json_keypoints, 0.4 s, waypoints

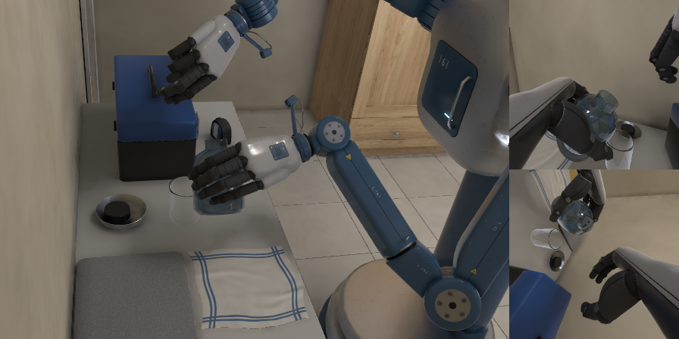R 822 -114 281, 76 -20 -62, 24 97 -1, 62, tips 22 25 176, 33 108 178, 9 108 178, -14 57 94, -30 56 85. L 753 84 159, 71 -25 -66, -63 -64 -44, 103, tips 21 2 178, 29 -120 178, 6 -124 178, -18 -126 173, -39 -121 155. Camera 950 1039 864, -24 -79 -57, -97 22 11
{"right": {"points": [730.2, -89.7, 355.0, 811.8, -153.2, 281.7, 831.6, -74.1, 280.5], "thumb": [21.6, 25.2, 176.5], "index": [33.4, 108.2, 177.7], "middle": [8.8, 107.8, 178.3], "ring": [-14.3, 57.4, 93.6], "little": [-30.1, 55.6, 84.6]}, "left": {"points": [667.1, 114.1, 237.5, 713.7, 45.0, 131.6, 791.3, 123.0, 185.9], "thumb": [21.3, 2.1, 177.8], "index": [29.4, -119.7, 178.1], "middle": [5.7, -124.0, 178.3], "ring": [-17.6, -125.6, 173.0], "little": [-39.1, -121.5, 155.0]}}

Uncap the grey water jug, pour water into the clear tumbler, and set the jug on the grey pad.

{"right": {"points": [703.3, -121.5, 379.2, 790.0, -187.1, 314.0, 810.1, -108.1, 312.3], "thumb": [21.6, 25.5, 176.5], "index": [33.4, 108.0, 177.7], "middle": [8.8, 108.2, 178.2], "ring": [-14.4, 57.5, 93.8], "little": [-29.9, 55.7, 84.0]}, "left": {"points": [710.8, 116.8, 238.6, 769.6, 85.0, 125.4, 829.4, 146.7, 190.3], "thumb": [19.3, -35.9, 179.8], "index": [28.3, -95.7, 176.1], "middle": [5.6, -110.9, 177.0], "ring": [-16.8, -118.1, 172.6], "little": [-37.7, -115.8, 155.8]}}
